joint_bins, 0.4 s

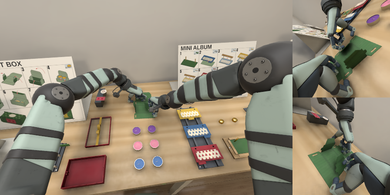R joints 134 0 18 106 -5 6 -3, 533 -23 11, -8 25 -96, 95 30 0, 28, tips 13 11 91, 13 67 91, 5 36 62, -8 33 55. L joints 105 10 42 53 10 -54 -87, 605 52 -1, -8 -1 -100, -13 99 0, 27, tips 13 -12 91, 13 -67 91, 5 -37 62, -9 -34 56. Torso joints 590. Base. Head 0 46. Camera 133 1 525, 69 0 -72, 0 -100 0

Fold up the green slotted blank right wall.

123 125 129 126 129 132 129 87 128 128 128 128 128 128 128 128 128 128 128 128 128 128 128 128 128 128 128 96 128 128 128 128 128 128 128 128 128 128 128 128 128 128 128 128 128 128
